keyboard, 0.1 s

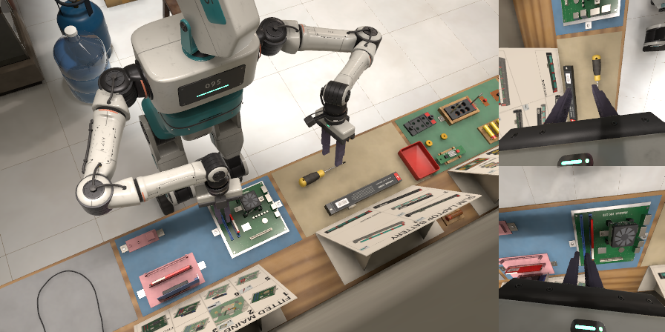R 32 1238 392, 13 96 -24, 97 -8 22, 13. L 374 1156 583, 19 94 -28, -50 34 79, 50. Base. Camera 1335, 8 90 42, 100 -9 0

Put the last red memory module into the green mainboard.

R> a8 r2 s10 i1 e4 l2 z3
